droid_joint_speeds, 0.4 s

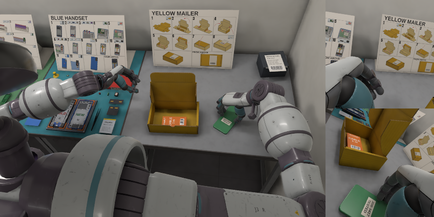R joints 30 62 -15 95 91 -64 -54, 605 -462 24, 0 1 -100, 53 85 1, 49, tips 22 26 152, 30 94 154, 6 98 153. L joints 63 40 -63 120 23 -60 98, 662 -31 133, 11 -63 -77, -98 -18 0, 36, tips 22 -30 153, 30 -86 155, 6 -86 155. Torso joints 496. Base. Camera -84 -364 986, 58 17 -79, 16 -98 -10

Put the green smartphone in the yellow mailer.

[0.00, 0.01, 0.01, 0.02, 0.01, -0.01, 0.01, 0.71, -0.003, -0.001, 0.003, 0.000, 0.003, 0.002, 0.000, -0.006, 0.001, 0.00, 0.00, 0.00, 0.00, 0.00, 0.00, 0.00, 0.70, 0.000, 0.000, 0.000, 0.000, 0.000, 0.000, 0.000, 0.000, 0.000, 0.000, 0.000, 0.000, 0.000]
